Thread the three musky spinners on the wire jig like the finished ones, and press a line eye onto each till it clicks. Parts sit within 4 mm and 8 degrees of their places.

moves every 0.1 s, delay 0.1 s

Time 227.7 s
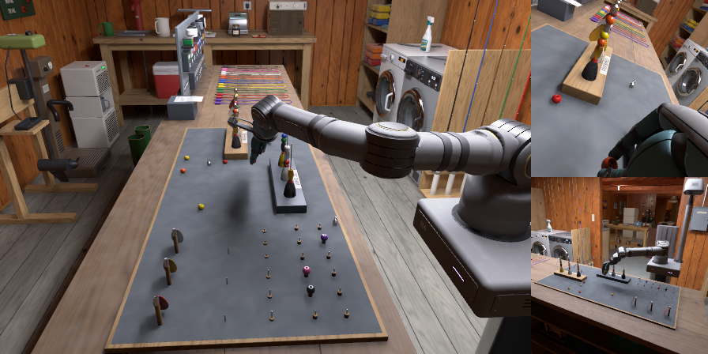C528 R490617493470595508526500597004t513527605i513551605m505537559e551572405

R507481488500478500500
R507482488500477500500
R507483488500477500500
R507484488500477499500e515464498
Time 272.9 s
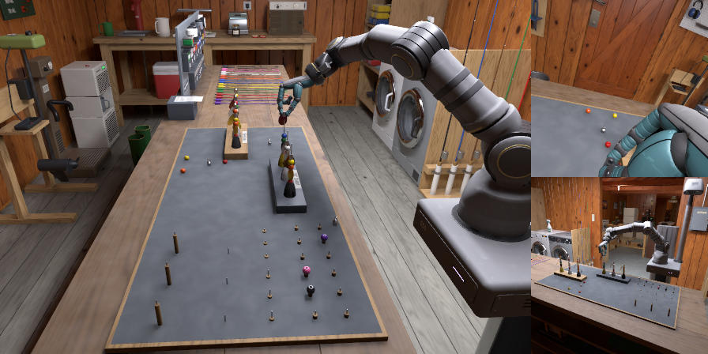C528 R512589509475590465410492543000t513530604i513548605m506537559e572537443

hold
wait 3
R499500498
hold
hold
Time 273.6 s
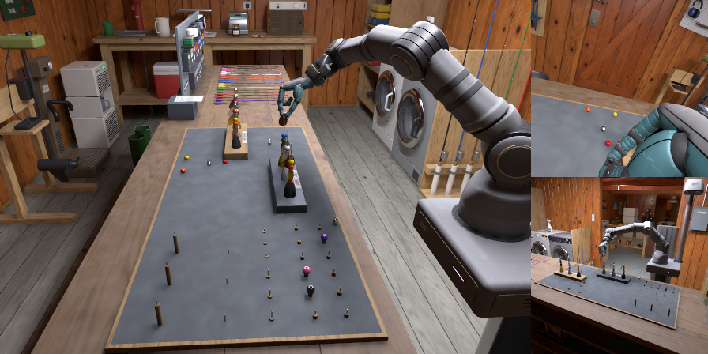C528 R512589509475590465410492543000t513530604i513548605m506537559e571537444

hold
R500500500502500499500
R500501500503501497500
R500503500
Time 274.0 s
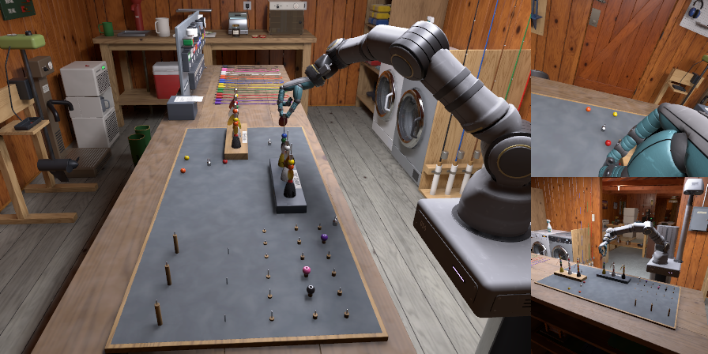C528 R512590509475590465410492543000t513530604i513548605m506537559e571537443

R500504499
R500505500501500500500
R500505500
hold
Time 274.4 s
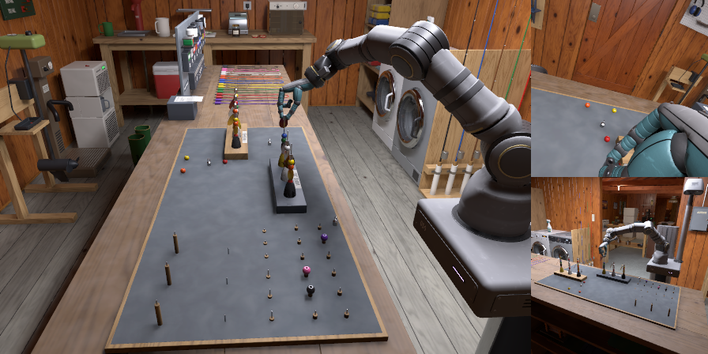C528 R512591509477592468410492543000t513530604i513548605m506537559e571537442

hold
R499500500
hold
hold
R500505500
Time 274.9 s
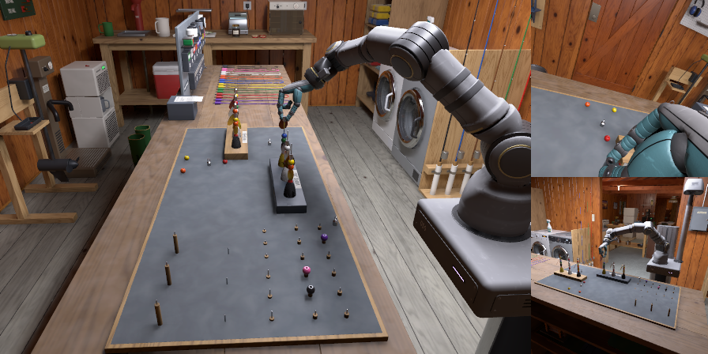C528 R512592509477592468410492543000t513530604i513548605m506537559e571537442

R500510500
R500516500t501504499
R500519500
R500519500e494508501
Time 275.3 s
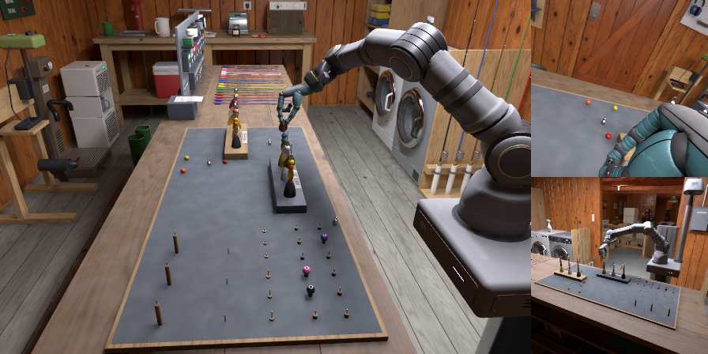C528 R512595509477592468410492543000t513530604i513548605m506537559e570538443

R500517500t501503499i500498499
R500510499t500501500i500499500
Rt500499500i500501500
Rt500498500i500501500
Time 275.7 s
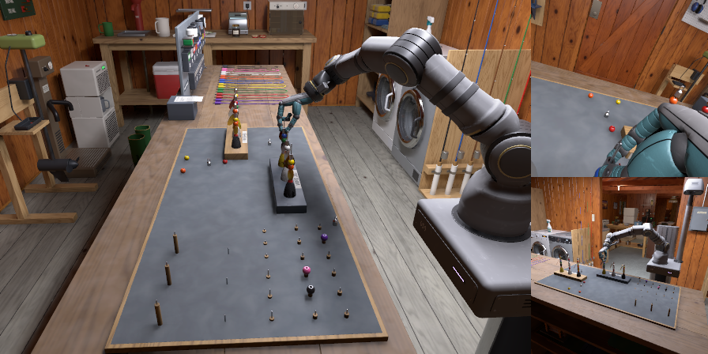C528 R512601509477592468410492543000t513530604i513548605m506537559e569540443

Rt500498500i500502500
Rt500497500i500503500
Rt500495500i500505500m500500501
Rt500496500m500500502
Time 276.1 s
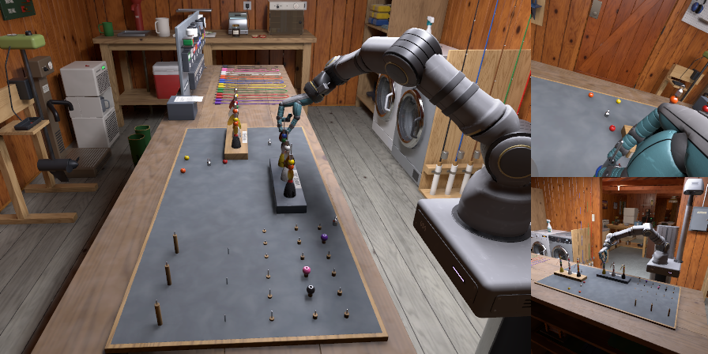C528 R512601509477592468410492543003t513528605i513550606m506537559e569540443

hold
Rm500500502
hold
Rm499500502
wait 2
R501494502
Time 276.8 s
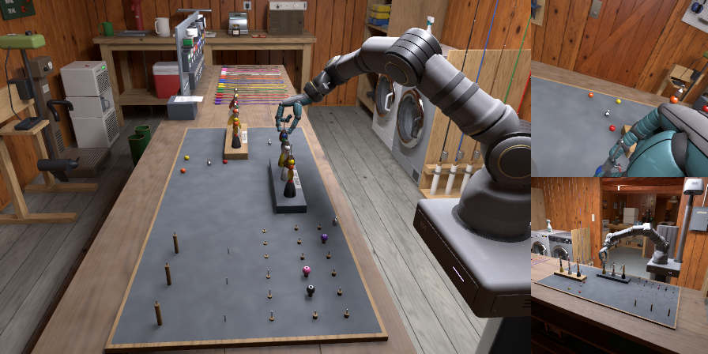C528 R512601509477592468410492543008t513524605i513554606m505537562e569540443

R502487504
R504478506
R504473506
R503473505
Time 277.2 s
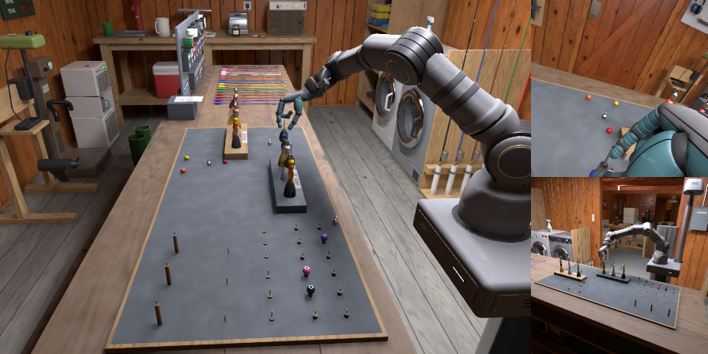C528 R513597510477592468410492543009t513524605i513554606m505537562e570539443

R501478503
R501487501
hold
hold
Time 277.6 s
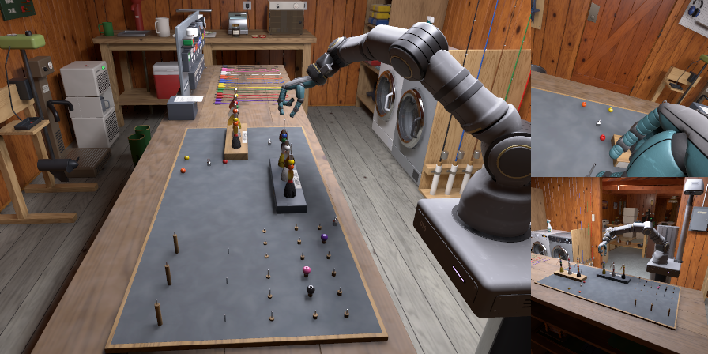C528 R513589511477592468410492543009t513524605i513554606m505537562e572537444

hold
hold
B500494500
B501485500
B503474500
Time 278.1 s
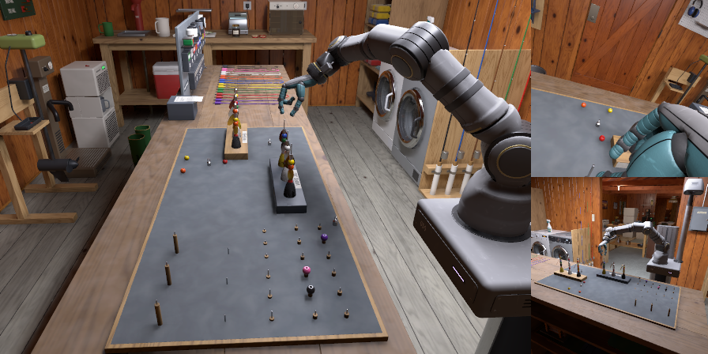C528 R514589511477592468410492543009t513524605i513554606m505537562e572537444

B504464500
B504455500
B505448499
B505442499
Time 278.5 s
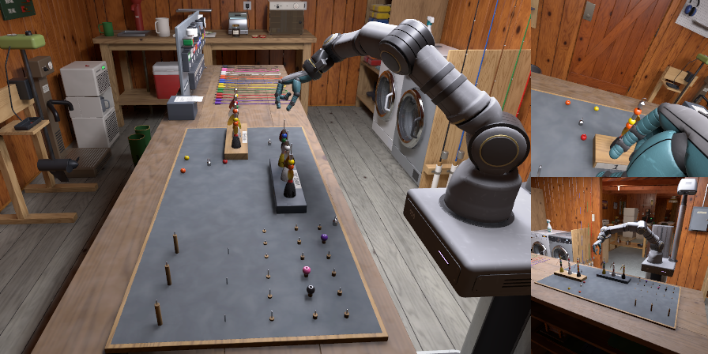C528 R511589526477592468410492543009t513524605i513554606m505537562e569537459

B506437500
B506434500
B506432500
B506433500
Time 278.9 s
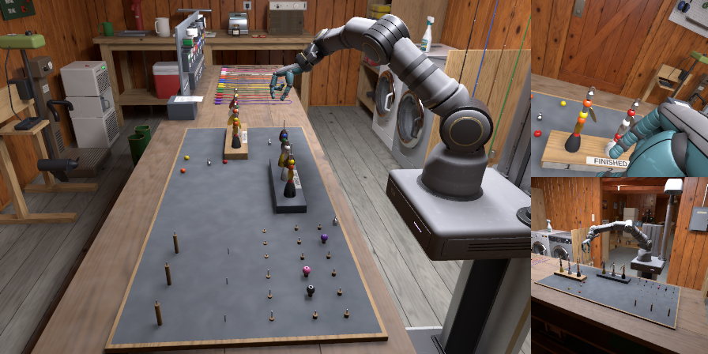C528 R508589553477592468410492543009t513524605i513554606m505537562e566537485

B506435500
B506440499
B505445499
B505452500
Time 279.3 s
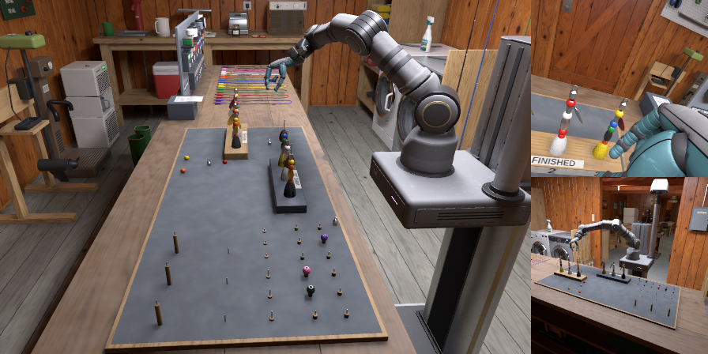C528 R504589581477592468410492543009t513524605i513554606m505537562e562537513

B504460500
B503470500
B502481500
B501491500
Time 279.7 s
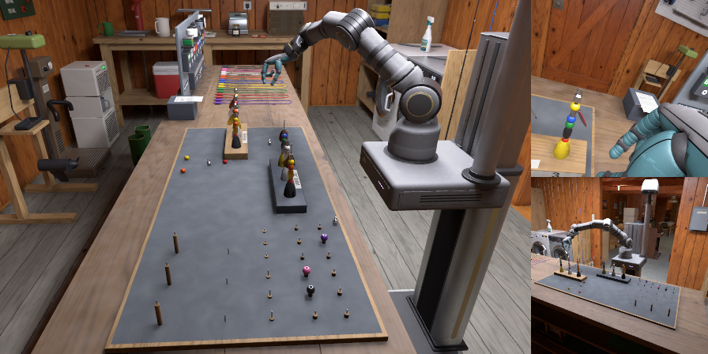C528 R501589599477592468410492544009t513524605i513554606m505537562e559537531

hold
hold
hold
hold
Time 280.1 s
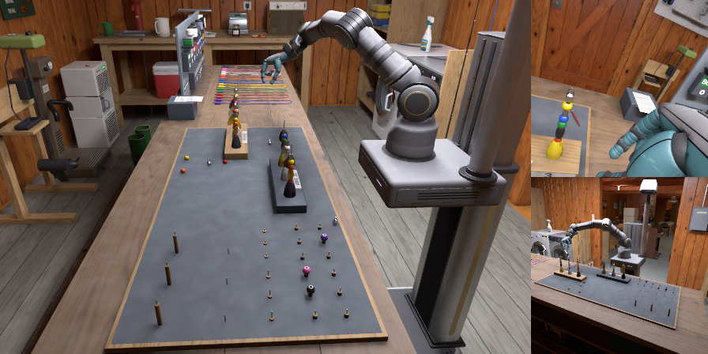C528 R501589601477592468410492544009t513524605i513554606m505537562e559537533

R498495495t500499500i500501500
R496491488501499500500t500497500i500503500
R492488475502497499500i499503500
R487488463504493498500
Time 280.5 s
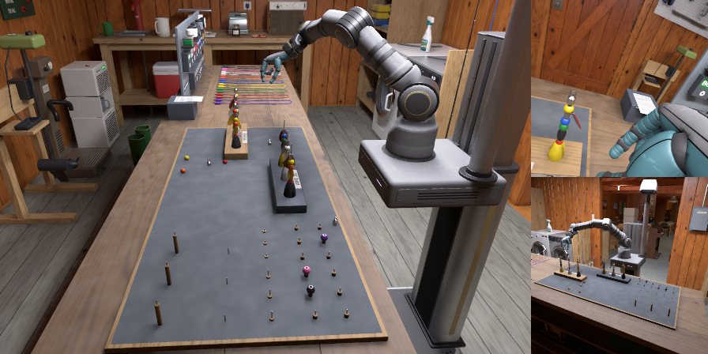C528 R501588600476592468410492544009t513524605i513555606m505537563e559536532

R481488451507490497500
R477489444509487497500
R475490439509486497500e506485462
R474491438509486497500
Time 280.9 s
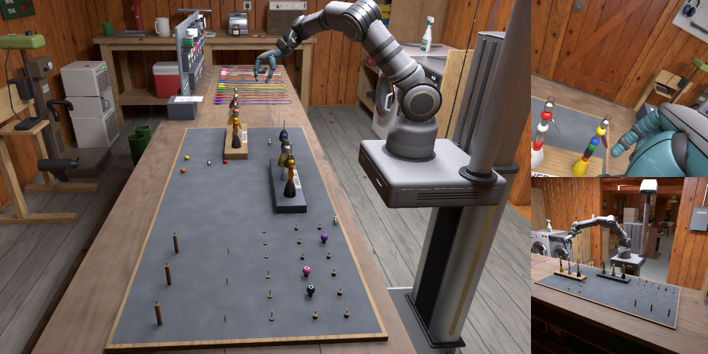C528 R495584584482595473406492533013t513521605i513557606m505537563e561529521

R473491438509487497500
R473492438508487497500
R474496439508488497500
R474500440507488497500
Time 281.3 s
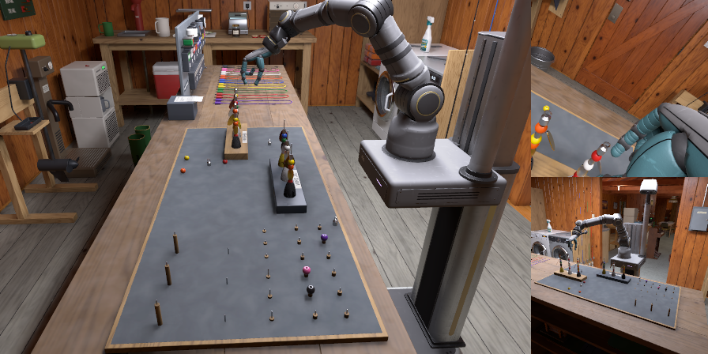C528 R485581561490598482401493515013t513521605i513557606m505537563e564525508

R476508444507489497500e499503476
R478516450506490497500
R481529458506491498500
R483539463506491498500
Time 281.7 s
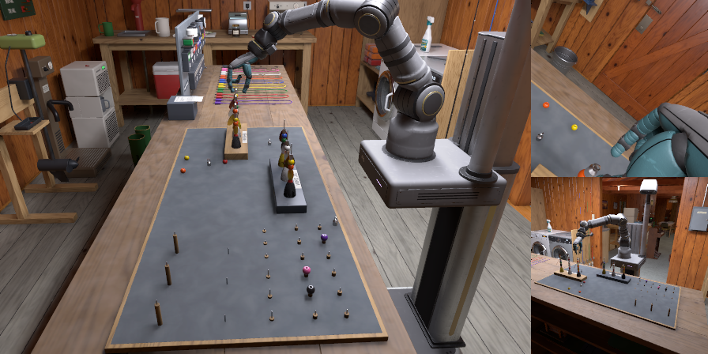C528 R476583541496599490400496501013t513521605i513557606m505537563e564525499

R485549469506492498500
R486555473505492498500e482518489
R488558479504494499500e480520492
R489557484503495499500e480522495
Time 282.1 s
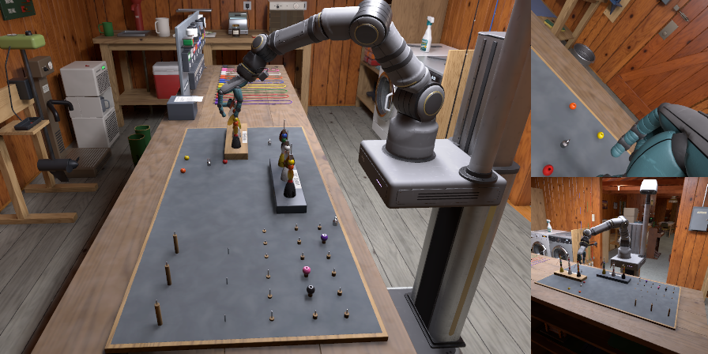C528 R471599529499600497401499490013t513521605i513557606m505537563e559530495

R492550489e482520498
R494542493
R496530496
R497521498
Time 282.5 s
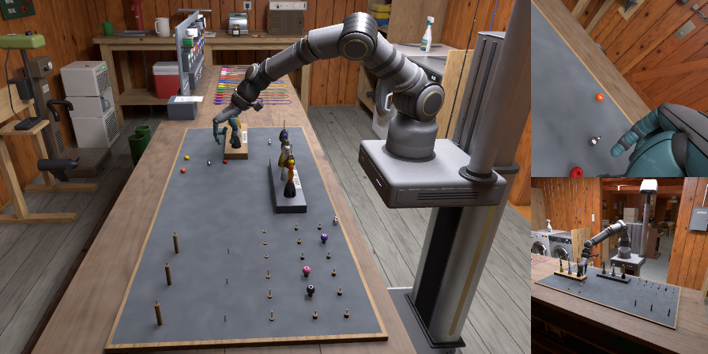C528 R467617524501600500401501485013t513521605i513557606m505537563e552538494

R498511499
hold
hold
hold
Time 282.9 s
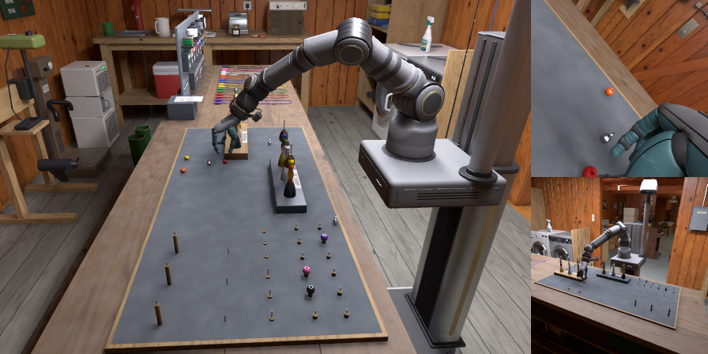C528 R466624523500600500401500485013t513521605i513557606m505537563e550540494

R500506501
R500513501
R500517501
R500517501
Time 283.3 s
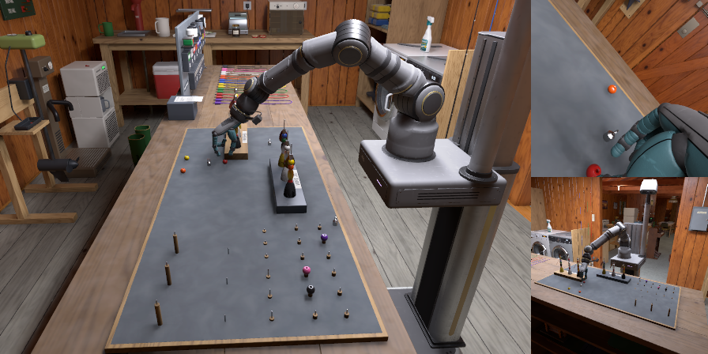C528 R466627523500600500401500486013t513521605i513557606m505537563e550541494

R500513501
R501510501t500504500i500496500
R500507500t500506500i500494500
R500504500i500494500
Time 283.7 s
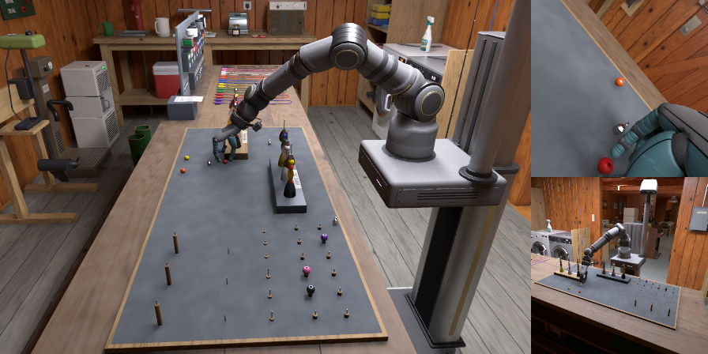C528 R466632523500600500401500486011t513523605i513556606m505537563e548543495

Rt500505500i501494500
Rt500505500i501494500
Rt500503499i501496499m500500499
Rt500502499m500500498
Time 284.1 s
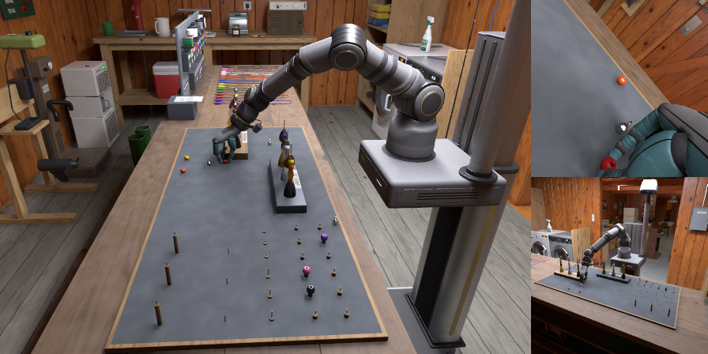C528 R466632523500600500401500486004t513527605i513551606m505537563e548543496

hold
Rm500500498
R501495500
R502489499
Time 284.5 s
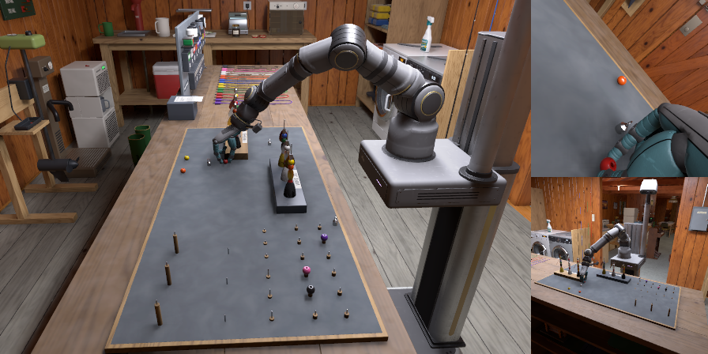C528 R466632523500600500401500486005t513526605i514550606m505537561e548543495

R506481495500499500500
R511475491500496500500
R516470486500491500500e519478494
R520467483500486500500e521477496
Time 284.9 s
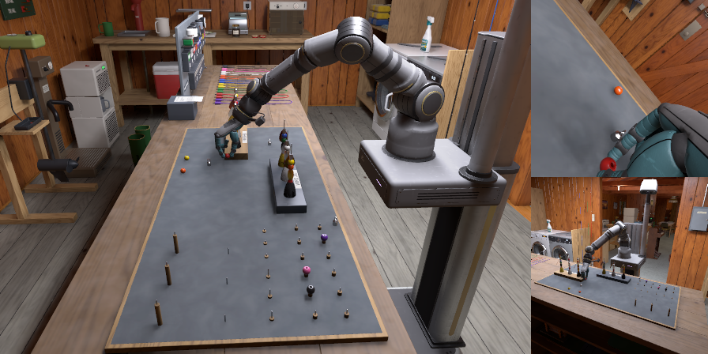C528 R469625521500600500402500483005t513526605i514550606m505537560e551539494

R521468482500482500500
R522470482500479500500
R522473483500478500500
R522475484500478499500
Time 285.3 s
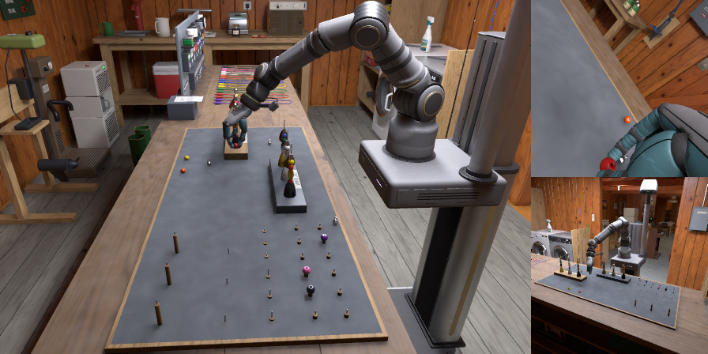C528 R477614514499600500408500461005t513526605i514550606m505537560e559531494

R521477484500478499500
R520480485499478499500
R519481486499478499500
R519482486500479499500
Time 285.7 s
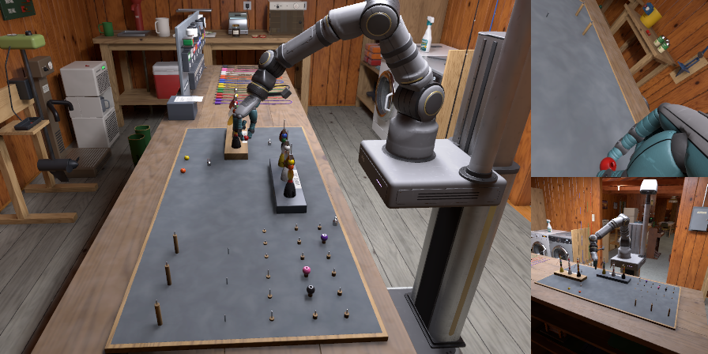C528 R484606508500600500422500437005t513526605i514550606m505537560e565525496

R519483486500479500500t502503499i500498499m500500499
R520484485500479500500
R520484486499478500500
R520485485500478499500e508495500
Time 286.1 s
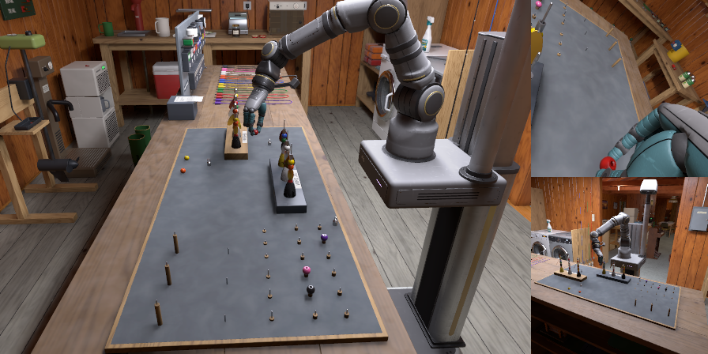C528 R492600503499600500442500419005t514526604i513550605m505537559e570522498

R520485485500478499500e507496499
R520485484500478499500
R521485484500479500500t499503500
R521486483500479500500
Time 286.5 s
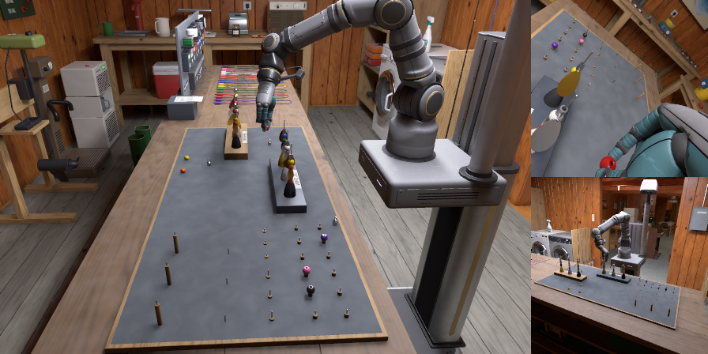C528 R499594497500600500467500406005t515526604i513551605m505537559e573520498

R522486482500480500500
R522487482500481499500
R522490482499486499500
R521493484499491499500
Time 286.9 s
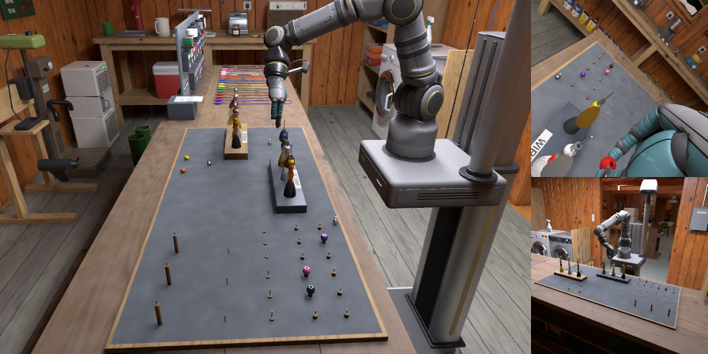C528 R507589490499600501491501400005t514526605i513551605m505537559e578518499

R515498488
R509502494500498500500
R503504498
hold
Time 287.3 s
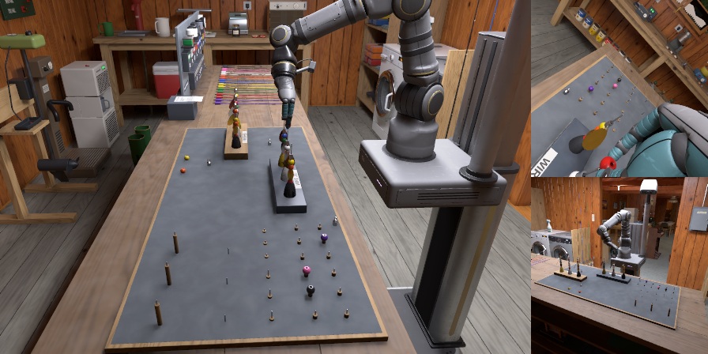C528 R513589486500600500497500400005t514526605i513551605m505537559e583516500

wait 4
R499500500
R499502500
R499503500
R499505501
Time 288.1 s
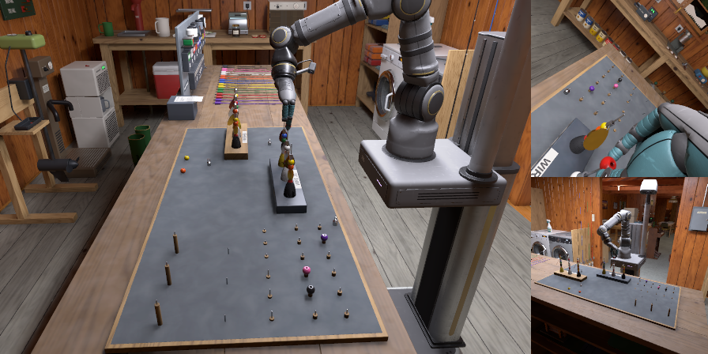C528 R512590486500600500497500400005t514526605i513551605m505537559e582516500

R500505501
R500505501
R500503500
hold
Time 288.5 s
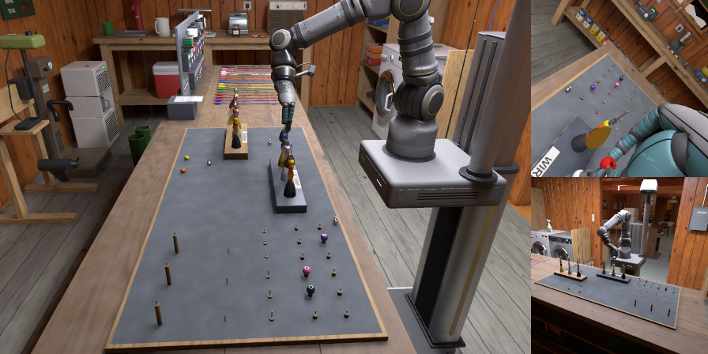C528 R512591486500600500497500400005t514526605i513551605m505537559e582516500

hold
hold
R500505501
R500511501t499502499i500498500
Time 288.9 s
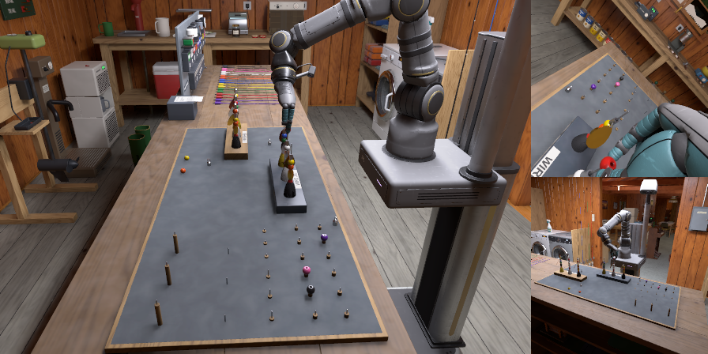C528 R512592486500600500497500400005t514526605i513551605m505537559e582516500

R500514501t500501500i500499500
R499513501t500499500i500501500
R499509501t500498500
Rt500498500i500502500
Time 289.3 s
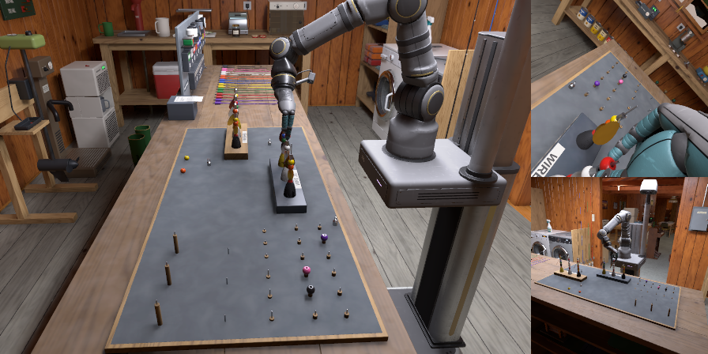C528 R512597486500600500497500400006t513525605i513551606m505537559e580517499

R500502500t501497500i500503500
Rt500495500i499506500m500500501
Rt500497500
Rm500500502
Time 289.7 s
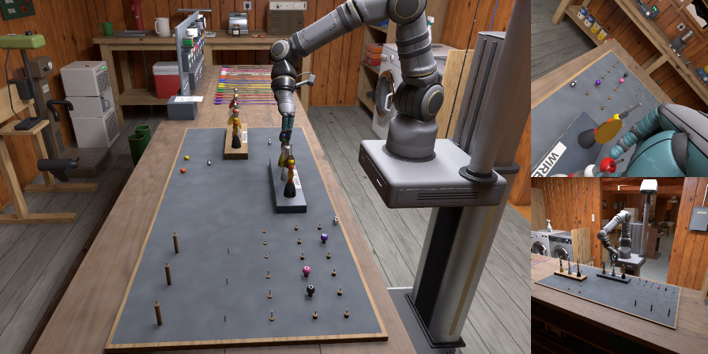C528 R512598486500600500497500400012t514522605i513555606m505537560e579517499

Rt499500500
R499498501
R499492501m500500501
R499486501
R496483502
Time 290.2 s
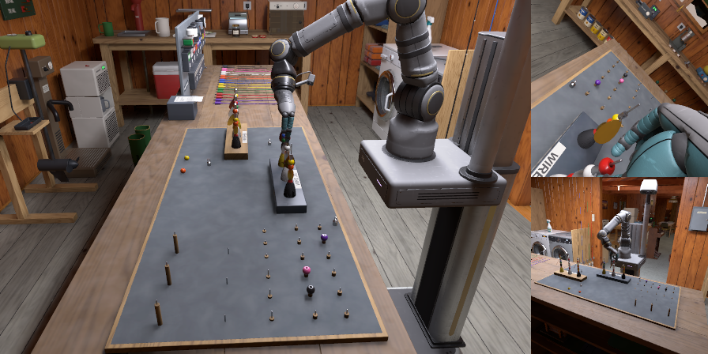C528 R512597486500600500497500400014t513521605i513558606m505537561e579517499

R490485504500501500500
R482491508499505499500
R475498510498509498500
R471503512497514497500e477512492
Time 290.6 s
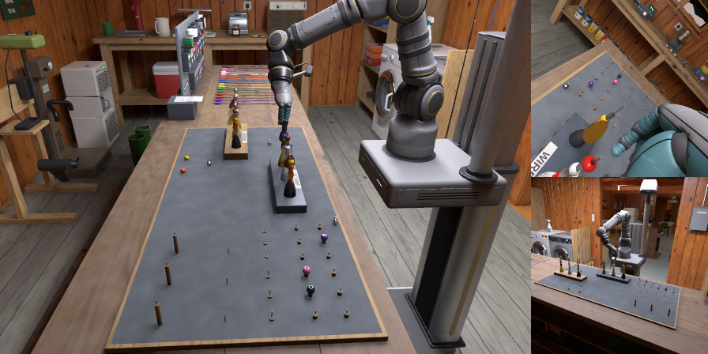C528 R509591487500600500495500400014t513521605i513558606m505537562e579517499

R469505512496517497500
R469507512495520497500
R470508512495521497500
R471508512495521496500
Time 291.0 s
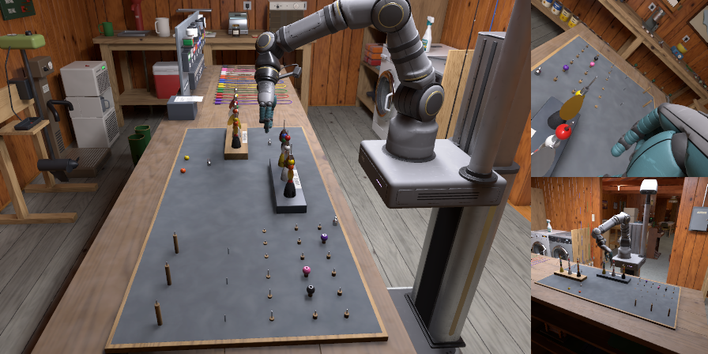C528 R499593491504600495475496403014t513521605i513558606m505537562e570522497

R472508511495521496500
R473508511495521496500
R474509511495522497500
R474510511495522497500
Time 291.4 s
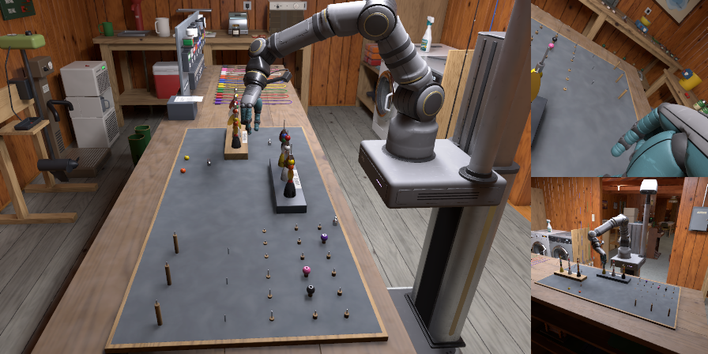C528 R488596495507599487450492414014t513521605i513558606m505537562e564526497

R474510510495522497500
R475510510495521497500
R475510510495521497500e488512498
R475511510495521497500e488512497
